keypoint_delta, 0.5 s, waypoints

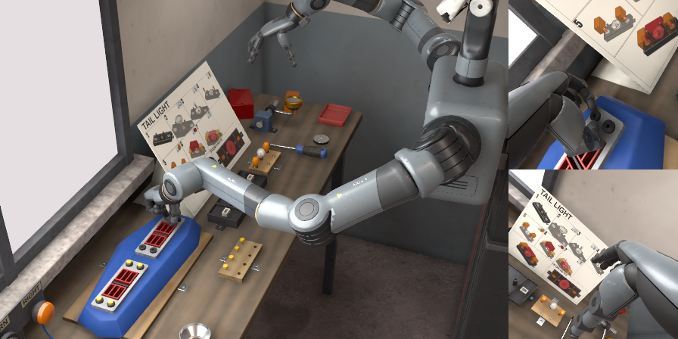R 55 822 1749, 0 100 0, -96 0 28, 96, tips 17 -13 122, 29 106 123, 6 107 125, -18 107 121. L -226 1121 1425, -3 100 5, 65 6 -76, 8, tips 16 -28 108, 25 -61 110, 6 -44 68, -13 -41 60. Base. Camera 1181, 0 56 83, 100 -1 0

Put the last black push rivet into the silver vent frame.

R500500500t500500500 L500495500503500496496500504t500504500i500497500m500500500r500500500 B500500500
